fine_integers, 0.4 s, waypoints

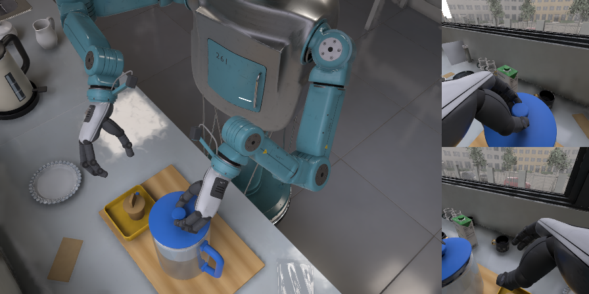R 584 -19 1098, 8 61 -79, 99 -12 0, 60, tips 15 9 125, 21 84 125, 4 84 126. L 584 169 1063, 39 -51 -77, -77 -64 4, 23, tips 15 -26 124, 20 -65 125, 4 -63 125. Camera 862 456 1860, -49 -33 -81, -59 81 3
58376,-1867,109828,-19696,-17380,-6718,6040,1466,876,12462,2132,8392,12512,380,8441,12554,58360,16874,106251,24424,-11174,8594,2326,1506,-2563,12428,2005,-6518,12543,444,-6260,12482

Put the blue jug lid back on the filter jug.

58420,-2587,109976,-19663,-17320,-6710,6012,1475,882,12468,2128,8398,12509,387,8399,12471,58352,16894,105970,24469,-11231,8530,816,1753,-4458,11850,1967,-5201,12147,442,-5826,12377
